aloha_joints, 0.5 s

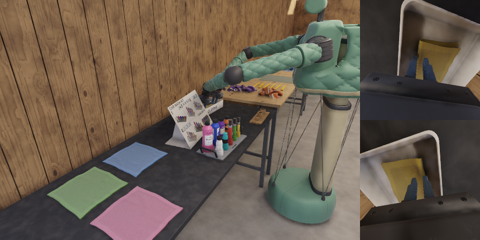R joints 77 34 -105 99 59 -71 6, 790 -115 50, 24 -9 -97, -90 36 -26, 16. L joints 79 28 -106 88 68 -57 -44, 858 54 49, 24 -10 -97, 89 -37 26, 16. Torso joints 801. Base. Camera 421 1911 774, 30 -87 -39, -95 -31 -5
[1.380, 0.497, -1.852, 1.537, 1.188, -1.001, -0.767, 0.14, 1.352, 0.595, -1.838, 1.724, 1.029, -1.231, 0.110, 0.15, 0.801, 0.000, 0.000, 0.000]

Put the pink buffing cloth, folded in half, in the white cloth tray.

[1.413, 0.520, -1.834, 1.581, 1.235, -1.055, -0.777, 0.14, 1.389, 0.610, -1.825, 1.768, 1.084, -1.265, 0.105, 0.15, 0.802, 0.000, 0.000, 0.000]
